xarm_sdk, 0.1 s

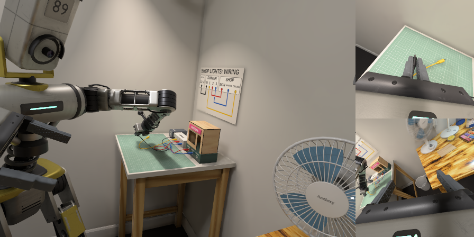R 370 -135 1090, 55 72 -43, 64 -69 -32, 110. L -11 622 879, -72 34 -60, 43 90 0, 11. Base. Camera 704 -347 1256, -41 89 -21, 89 44 9
right.set_servo_cartesian([370.0, -134.8, 1090.1, -142.8, -57.6, 10.3])
right.set_gripper_position(850)
left.set_servo_cartesian([-11.0, 621.9, 879.1, -179.7, -53.0, 154.3])
left.set_gripper_position(83)
base.move(0.0, 0.0, 0.0)

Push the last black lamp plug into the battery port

left.set_servo_cartesian([-4.0, 639.5, 880.0, -180.4, -53.3, 144.8])
left.set_gripper_position(0)
base.move(0.0, -0.1, 0.0)
